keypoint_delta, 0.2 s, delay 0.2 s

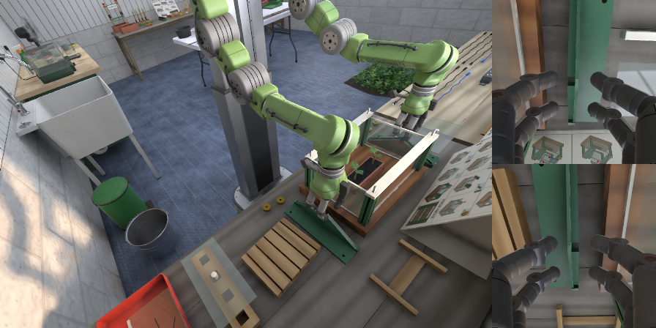R 136 564 385, 0 100 0, 79 0 61, 32, tips 18 -24 146, 18 24 147, -18 24 147, -18 -24 147. L 485 559 665, -1 100 1, 78 0 62, 31, tips 18 24 147, 18 -23 146, -18 -24 147, -18 24 146. Base. Camera 661, -11 68 73, 99 17 0

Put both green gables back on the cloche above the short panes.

R500500500496500497503500503t500500500i500500500m500500500r500500500 L499505500504500500497500495t500500500i500500500m500500500r500500500 B500500500
